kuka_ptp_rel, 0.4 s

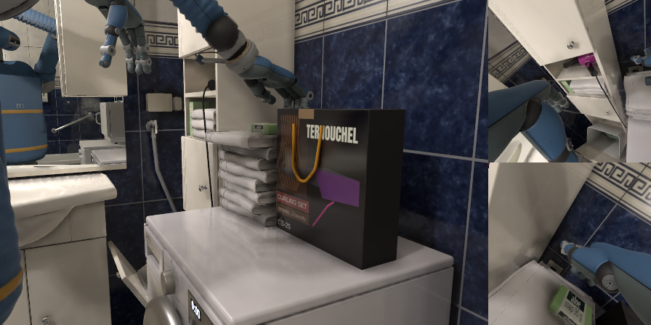R joints 135 -22 -26 107 -18 8 60, 774 -430 1099, 20 -13 -97, 81 -53 24, 0, tips 106 152 127, 41 129 168, 9 135 177, -23 126 169. L joints 141 13 57 98 102 60 -103, 667 -12 1283, 0 0 -100, -100 0 0, 154, tips 26 17 196, 37 -167 198, 7 -168 200, -22 -169 194. Torso joints 328. Camera -277 -683 1161, 94 31 -15, 31 -95 0

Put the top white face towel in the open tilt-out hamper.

R: PTP_REL {A1 5.99, A2 7.11, A3 7.89, A4 -7.18, A5 2.11, A6 -24.12, A7 -1.05}
R: GRIP(0.4)
L: PTP_REL {A1 -0.04, A2 0.03, A3 -0.01, A4 -0.04, A5 0.00, A6 -0.02, A7 -0.06}
